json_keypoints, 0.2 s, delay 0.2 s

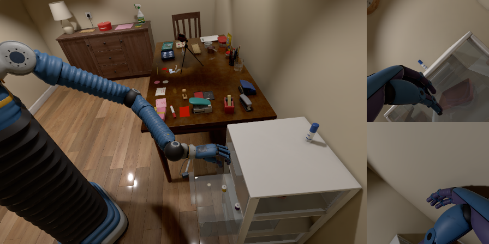R 811 -19 805, 28 95 -13, 94 -30 -15, 116, tips 15 -27 139, 23 111 142, 6 111 142, -11 111 137. L 787 625 382, 44 44 -78, -55 -56 -62, 22, tips 15 -22 144, 23 -61 142, 6 -57 141, -11 -62 137. Camera 1048 181 1103, -55 50 -67, 73 67 -10
{"right": {"points": [777.2, -132.8, 821.5, 747.1, 1.8, 815.4, 875.4, -39.5, 795.3], "thumb": [15.0, -27.0, 138.7], "index": [23.0, 110.7, 142.2], "middle": [6.1, 111.0, 142.1], "ring": [-10.5, 111.5, 137.5]}, "left": {"points": [734.1, 572.2, 475.7, 775.4, 613.6, 368.8, 798.6, 637.1, 395.2], "thumb": [14.5, -21.7, 144.4], "index": [23.1, -61.4, 142.3], "middle": [5.7, -56.5, 140.5], "ring": [-10.9, -62.1, 137.3]}}

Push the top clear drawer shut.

{"right": {"points": [778.4, -131.7, 820.7, 748.3, 2.8, 814.7, 876.6, -38.4, 794.6]}, "left": {"points": [730.5, 566.0, 468.2, 769.6, 605.1, 359.0, 796.3, 632.1, 388.9], "thumb": [14.6, -21.7, 144.4], "index": [23.2, -61.4, 142.1], "middle": [6.0, -68.6, 144.4]}}
